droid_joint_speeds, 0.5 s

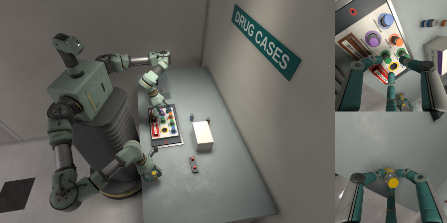R joints 73 58 -80 121 -145 96 -92, 489 -274 41, 32 3 -95, 56 -81 17, 30, tips 0 -24 146, 19 11 147, -20 12 146. L joints 86 31 -83 129 -147 117 80, 434 87 110, 30 -5 -95, 88 40 26, 43, tips 0 29 147, 26 -15 147, -26 -15 147. Torso joints 353. Base. Camera 689 -615 947, -20 64 -74, 97 25 -4

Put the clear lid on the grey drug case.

[0.25, -0.40, -0.06, 0.01, 0.07, 0.35, 0.05, 0.91, 0.000, 0.015, -0.007, -0.017, -0.009, -0.008, 0.017, -0.010, -0.009, 0.05, 0.68, 0.22, 0.31, 0.41, -0.03, -0.33, 0.69, 0.000, 0.000, 0.000, 0.000, 0.000, 0.000, 0.000, 0.000, 0.000, 0.000, 0.000, 0.000, 0.000]
